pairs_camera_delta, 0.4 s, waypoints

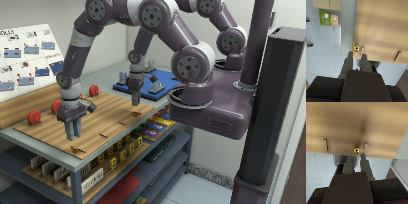R -81 0 1317, -5 91 42, 25 -39 89, 19. L -292 122 1023, -4 91 41, 55 -32 77, 21. Base. Camera 634, 5 -91 -42

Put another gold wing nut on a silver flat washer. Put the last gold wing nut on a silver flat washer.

R: position x=-2 y=+44 z=+19 rotation rx=+0.4 ry=-0.5 rz=+0.0 | L: position x=-3 y=+43 z=+19 rotation rx=+0.1 ry=-0.1 rz=+0.3 | base forward=+0 left=+0 turn_left=+0.0
